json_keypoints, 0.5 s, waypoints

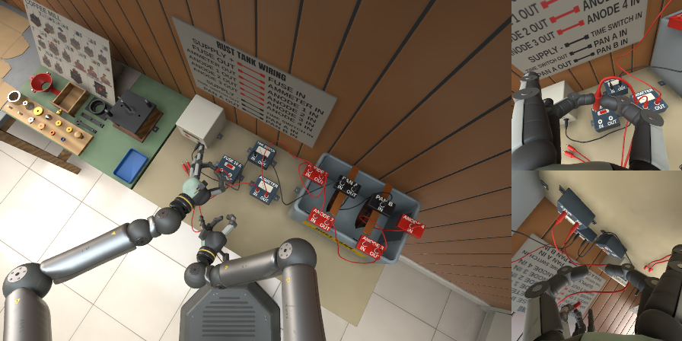R 520 -34 873, 83 -31 -45, -5 78 -63, 22, tips 0 -21 129, 23 103 129, 0 19 131, -23 103 129. L 655 -20 1011, 75 -55 -36, -65 -67 -35, 5, tips 0 14 128, 23 -88 141, 0 -9 132, -23 -77 145. Base. Camera 386 -149 1969, 27 1 -96, 0 -100 -1
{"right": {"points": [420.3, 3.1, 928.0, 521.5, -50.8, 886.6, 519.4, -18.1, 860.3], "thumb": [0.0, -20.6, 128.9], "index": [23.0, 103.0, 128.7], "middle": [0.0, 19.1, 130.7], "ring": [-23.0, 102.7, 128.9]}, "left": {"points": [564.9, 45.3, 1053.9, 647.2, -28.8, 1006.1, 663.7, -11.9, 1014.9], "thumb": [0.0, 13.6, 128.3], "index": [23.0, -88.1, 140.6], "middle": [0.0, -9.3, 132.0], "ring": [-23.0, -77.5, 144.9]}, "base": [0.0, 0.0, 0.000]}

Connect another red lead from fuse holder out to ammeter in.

{"right": {"points": [412.6, -2.1, 932.1, 514.2, -52.8, 888.0, 515.1, -16.2, 867.8], "thumb": [0.0, -20.5, 128.8], "index": [23.0, 102.9, 128.5], "middle": [0.0, 19.0, 130.8], "ring": [-23.0, 103.2, 128.2]}, "left": {"points": [617.5, 42.3, 931.6, 682.2, -47.2, 883.5, 697.5, -34.3, 884.4], "thumb": [0.0, 0.8, 119.5], "index": [23.0, -88.4, 140.9], "middle": [0.0, 10.8, 118.1], "ring": [-23.0, -77.8, 144.8]}, "base": [0.1, 0.2, 0.000]}
